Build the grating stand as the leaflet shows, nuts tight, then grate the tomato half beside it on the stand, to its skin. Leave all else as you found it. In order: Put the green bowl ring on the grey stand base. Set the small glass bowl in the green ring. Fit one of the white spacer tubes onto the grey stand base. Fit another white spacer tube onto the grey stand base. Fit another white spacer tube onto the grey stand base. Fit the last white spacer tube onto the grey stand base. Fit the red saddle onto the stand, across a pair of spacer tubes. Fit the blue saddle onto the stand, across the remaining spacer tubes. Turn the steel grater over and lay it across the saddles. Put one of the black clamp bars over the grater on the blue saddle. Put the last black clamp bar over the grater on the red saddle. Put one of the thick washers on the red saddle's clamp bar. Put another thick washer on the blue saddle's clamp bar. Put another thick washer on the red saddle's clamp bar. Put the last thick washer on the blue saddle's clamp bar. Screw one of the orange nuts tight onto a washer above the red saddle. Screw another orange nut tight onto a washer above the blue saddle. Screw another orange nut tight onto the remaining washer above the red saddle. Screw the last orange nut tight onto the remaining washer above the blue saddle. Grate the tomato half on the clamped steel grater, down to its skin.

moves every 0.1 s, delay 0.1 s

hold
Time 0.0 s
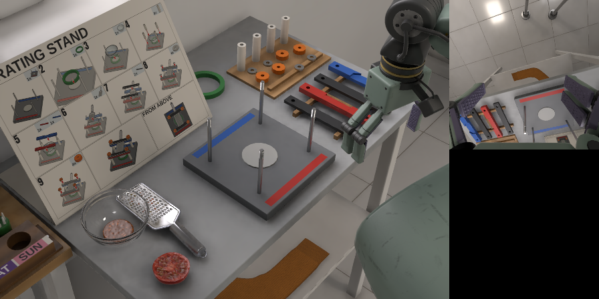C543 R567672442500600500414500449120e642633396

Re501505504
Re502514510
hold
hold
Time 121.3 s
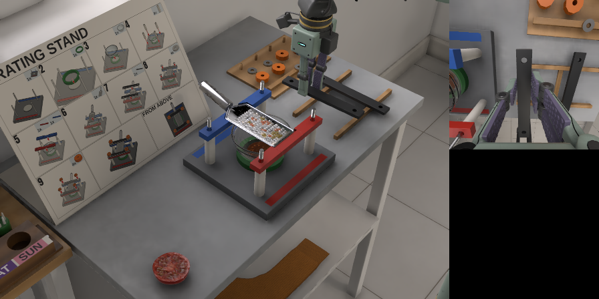C543 R543692512500600500559500580023e631645527

R476461482500477500500e470477499
R472468479499473500500e463488502
R469473478499470500500e459492502
R467478476500468500500e455495501
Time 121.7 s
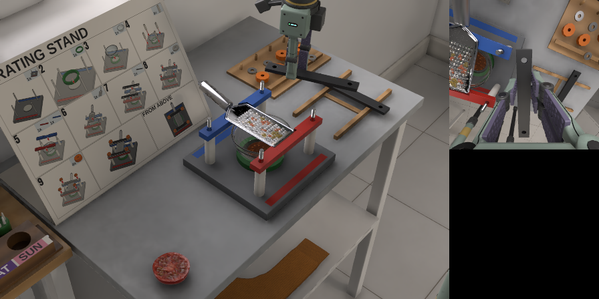C543 R532677504500600500525500597023e617638527

R466484474500467500500
R466492475500467500500
R466497475500467501500
R467500476500468501500
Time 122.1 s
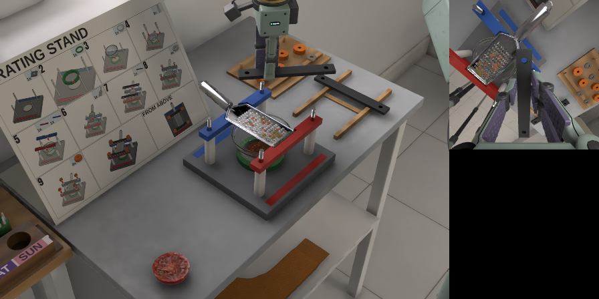C543 R518673493500600500478500597023e598638526

R468501476500469500500
R471501478500471500500e468492489
R474501480500474501500e475488488
R478501483500479501500e478496491
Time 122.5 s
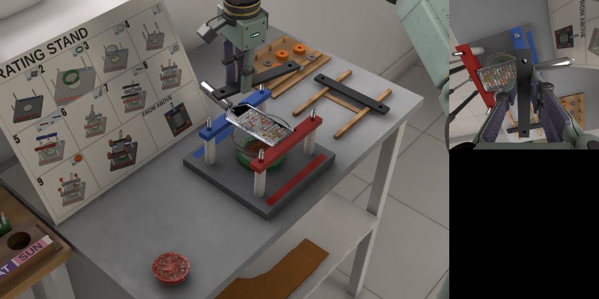C543 R506673484501600500439500580023e583636522

R483505487500483501500
R489513492500489500500
R494518496500494500500
R498514498
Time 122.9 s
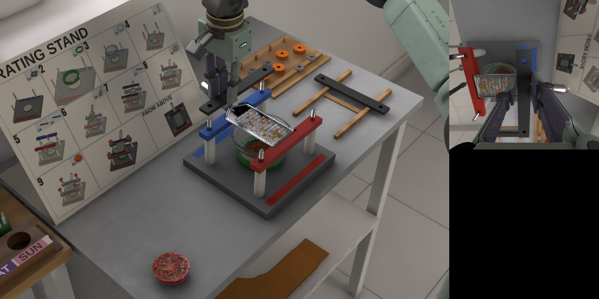C543 R500677480500600500426500567023e577639521

hold
hold
hold
hold
hold
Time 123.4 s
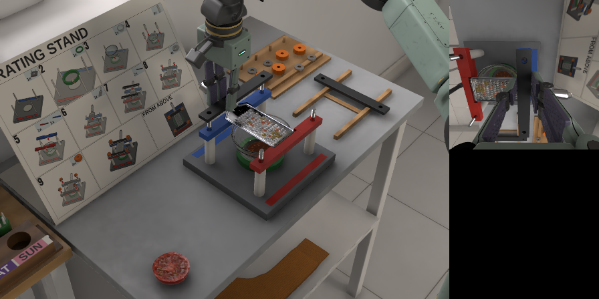C543 R500679479500600500426500567023e577640521

R500502500
R500505501
R500506501
R500506500
R500506499
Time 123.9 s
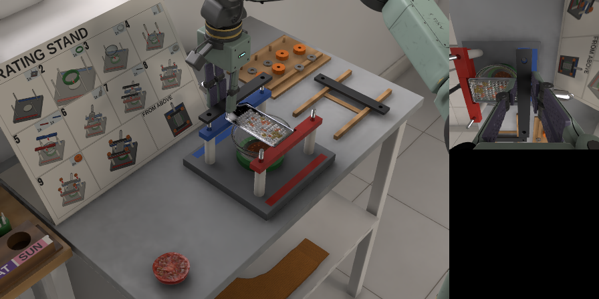C543 R500681480500600500426500567023e577641522

R500506500
R500506500
R500506500
R500505500
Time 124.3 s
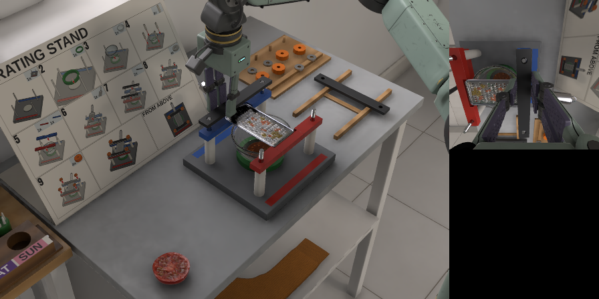C543 R500683479500600500426500567023e577642522

R500505500
R500505500
R500506500
R500506500
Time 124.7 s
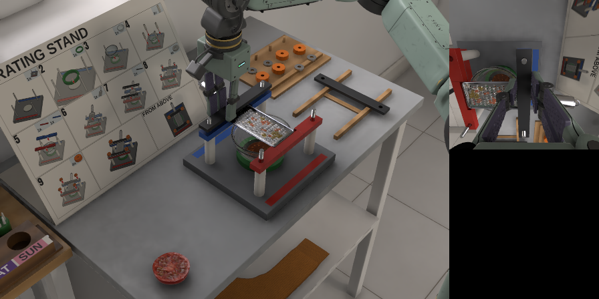C543 R500685479500600500426500567023e577643522

R500505500
R500503500
hold
hold
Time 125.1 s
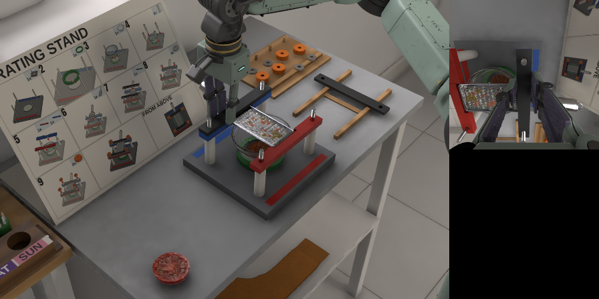C543 R500687480500600500426500567023e578644523

hold
R500500500500500500515
hold
hold
hold
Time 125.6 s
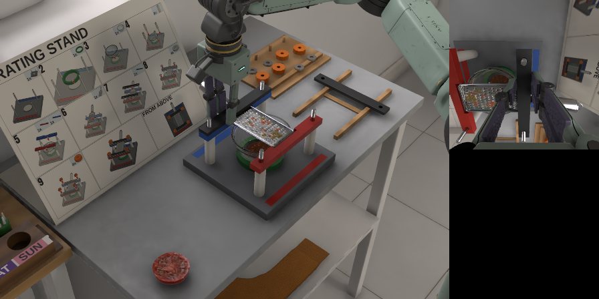C543 R500688480500600500426500567028e578644523

hold
hold
R500496500
R501490500
